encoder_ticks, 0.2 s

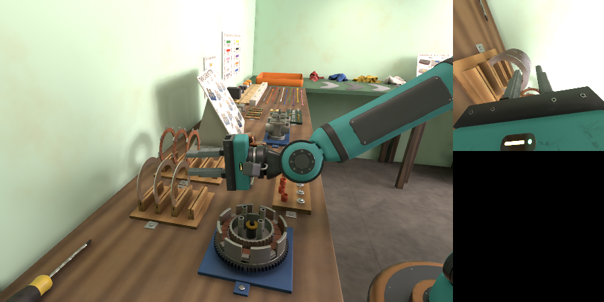R joints -25 1 119 28 -27 69, 782 282 120, 97 22 -10, 11 -3 99, 30. Camera 532 744 371, 32 -86 -39, -93 -36 1
1765,2058,3398,2367,1742,2830,30

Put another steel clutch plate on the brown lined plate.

1756,2083,3416,2398,1622,2786,30
